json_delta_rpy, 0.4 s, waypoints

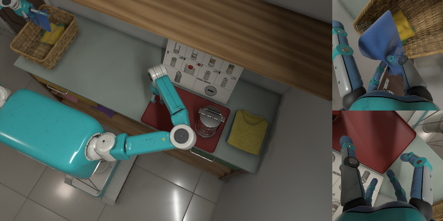R 403 -344 189, 1 0 -100, 19 98 0, 79, tips 0 -87 116, 44 0 123, 0 5 122, -45 0 123. L 539 466 248, 38 0 -93, -91 -20 -37, 2, tips 0 6 122, 96 0 109, 0 -9 123, -87 0 116. Base. Camera -44 -583 1330, 31 14 -94, 40 -92 0

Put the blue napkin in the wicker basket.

{"right": {"position": {"x": 0.0, "y": -0.2, "z": -0.1}, "grip": 0.62, "thumb": {"thumb_x": 0.0, "thumb_y": -0.1, "thumb_z": -0.7}, "index": {"index_x": 0.6, "index_y": 0.0, "index_z": 0.7}, "ring": {"ring_x": -0.2, "ring_y": 0.0, "ring_z": 0.2}}, "left": {"position": {"x": 96.9, "y": 4.4, "z": -58.6}, "rotation": {"roll": 1.7, "pitch": -9.3, "yaw": -3.3}, "grip": 0.00, "thumb": {"thumb_x": 0.0, "thumb_y": -4.3, "thumb_z": -2.2}, "index": {"index_x": -0.1, "index_y": 0.0, "index_z": 0.4}, "middle": {"middle_x": 0.0, "middle_y": 7.2, "middle_z": -3.5}, "ring": {"ring_x": -2.8, "ring_y": 0.0, "ring_z": -2.2}}}
